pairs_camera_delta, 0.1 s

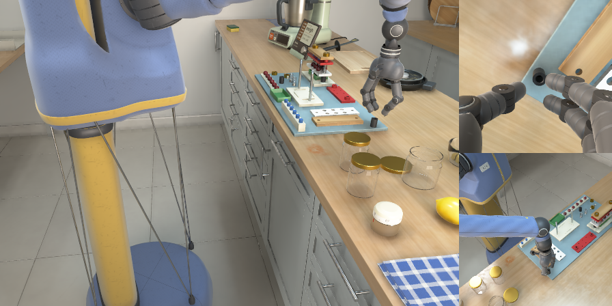R 512 -155 1344, 0 87 49, -62 -38 69, 23, tips 0 -24 177, 15 22 178, -15 22 178. Base. Camera 1518, 0 -87 -48

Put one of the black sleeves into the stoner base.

position x=-3 y=+6 z=+2 rotation rx=+0.1 ry=+0.0 rz=+0.0 grip=+1 thumb thumb_x=+0 thumb_y=+0 thumb_z=-1 index index_x=+0 index_y=+0 index_z=+0 middle middle_x=+0 middle_y=+0 middle_z=+0 | base forward=+0 left=+0 turn_left=+0.0
